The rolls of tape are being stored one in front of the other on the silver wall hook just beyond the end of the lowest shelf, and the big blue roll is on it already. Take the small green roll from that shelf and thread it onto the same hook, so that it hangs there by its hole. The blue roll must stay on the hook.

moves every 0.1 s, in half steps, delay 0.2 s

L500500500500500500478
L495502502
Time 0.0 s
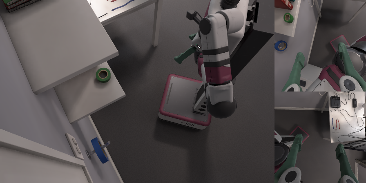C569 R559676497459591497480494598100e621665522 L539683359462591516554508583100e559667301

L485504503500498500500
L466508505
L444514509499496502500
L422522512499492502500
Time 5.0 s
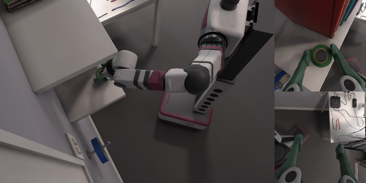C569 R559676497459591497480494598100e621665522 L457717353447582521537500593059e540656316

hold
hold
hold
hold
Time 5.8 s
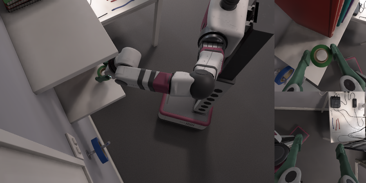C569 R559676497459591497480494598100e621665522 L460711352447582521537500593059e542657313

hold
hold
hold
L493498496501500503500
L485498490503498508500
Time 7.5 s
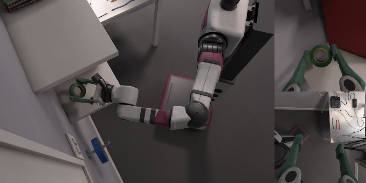C569 R559676497459591497480494598100e621665522 L436705330407528523524501597059e543684298

L500494473503488520500e508516493
L503498477504490518500e504486500
L506498480504492518500e506506496
L513498471507486522500e513536488
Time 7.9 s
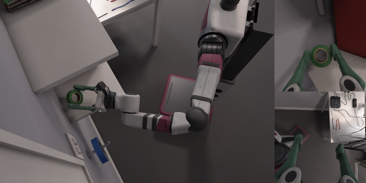C569 R559676497459591497480494598100e621665522 L435704322401507514514500599059e545692295

L524500454510478530500
L536506442510470532500
L546512440512466529500
L558522440513462522500
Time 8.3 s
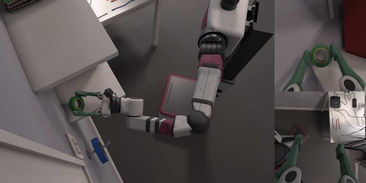C569 R559676497459591497481494598100e621665522 L439704314401487501501496600059e548698294

L568532441514460516500
L574540443516458508500
L574548448519458503500
L574558452520462497500
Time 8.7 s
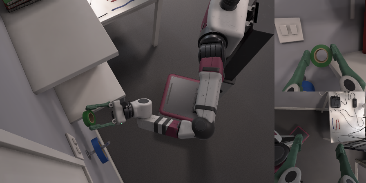C569 R559676497459591497480494598100e621665522 L452709301408475471475485595059e555709292

L569562457519466494500
L558558465517472493500
L546550476515480492500
L531536484511488492500
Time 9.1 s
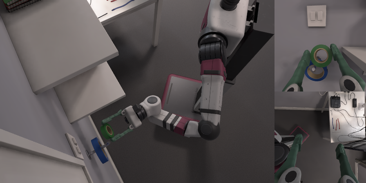C569 R559676497459591497481494598100e621665522 L466720292417481447452474584059e563720293

L518522491507492495500
L509512496
hold
hold
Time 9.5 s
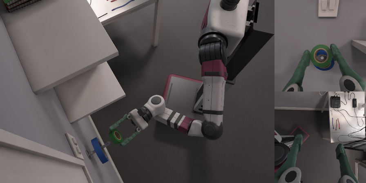C569 R559676497459591497481494598100e621665522 L474729288423491436441470575059e568725294

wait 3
L499498502
hold
hold
L495504497
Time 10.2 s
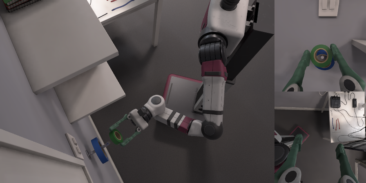C569 R559676497459591497480494598100e621665522 L474729288423491436441470575059e568726295

L491508495
L486516493
L482522491
L479522489
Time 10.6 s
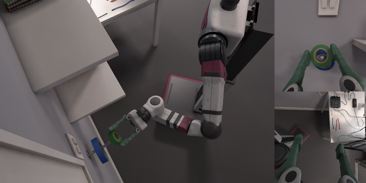C569 R559676497459591497480494598100e621665522 L472730287423491436441470575059e568728295

L480520487
L481518488498500504500
L482516491496500507500
L482514491495500511500
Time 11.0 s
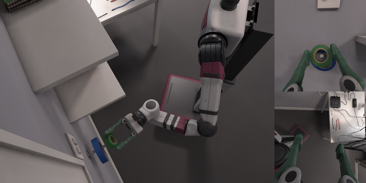C569 R559676497459591497481494598100e621665522 L468735284424490436441470575059e566735298

L484514492492502516500
L486514493489502521500
L488514494488500523500
L489512495488500523500
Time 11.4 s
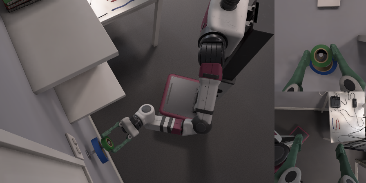C569 R559676497459591497480494598100e621665522 L464738283425481437444468576059e563742303

L491512495488500523500
L495512497488500519500
L496512498490500515500
L496508498495502511500
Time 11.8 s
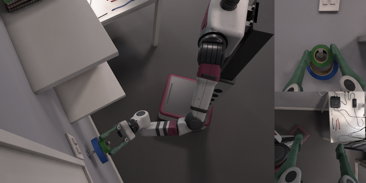C569 R559676497459591497480494598100e621665522 L462741281430462439450466579059e558749309

L498506499
hold
hold
hold
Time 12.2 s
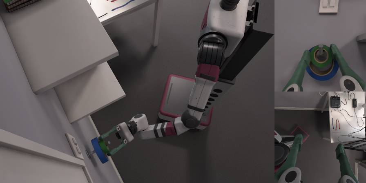C569 R559676497459591497480494598100e621665522 L461743281433454442453466581059e555751311

L500500500500500500520
hold
hold
hold
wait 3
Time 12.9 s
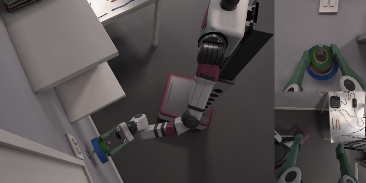C569 R559676497459591497480494598100e621665522 L461743281433454442453466581064e555751311

hold
L505500503
L512502506
L524502515
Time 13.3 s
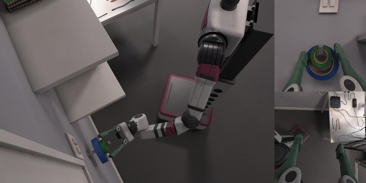C569 R559676497459591497480494598100e621665522 L461743281433454442453466581080e555751311

L537500524
L553494529
L561488531
L561486531
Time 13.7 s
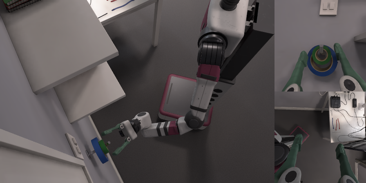C569 R559676497459591497480494598100e621665522 L466743284433454442453466581080e560751311

L555484528
L545486521
L529490513
L514494507
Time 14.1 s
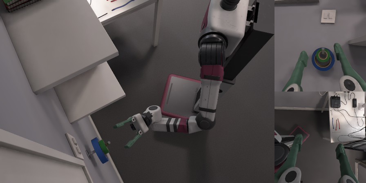C569 R560676497459591497480494598100e621665522 L479741291433454442453466581080e572750309

L505498503
hold
hold
hold
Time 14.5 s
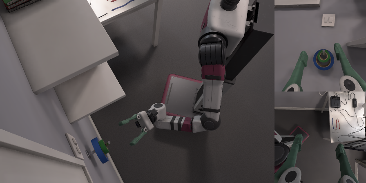C569 R560676497459591497481494598100e621665522 L483739293433454442453466581080e575750309

hold
hold
hold
hold
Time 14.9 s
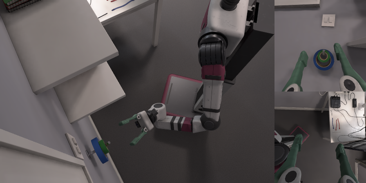C569 R559676497459591497481494598100e621665522 L483739293433454442453466581080e575750309

hold
hold
hold
hold
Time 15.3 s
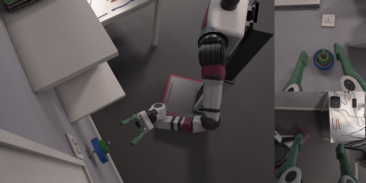C569 R559676497459591497481494598100e621665522 L483739293433454442453466581080e575750309

done
